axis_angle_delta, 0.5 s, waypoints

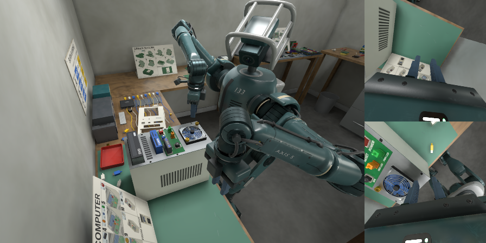R 306 5 298, 0 0 -100, -56 -83 0, 33. L 400 390 326, 0 0 -100, -14 99 0, 27. Base. Camera 607 616 759, -30 -74 -60, -93 36 2

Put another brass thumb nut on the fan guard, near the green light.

right position: -0.4 -10.3 -5.4; rotation: 0.00 -0.01 1.00 38.2
left position: 0.0 0.0 0.0
base: 0.0 0.0 0.0
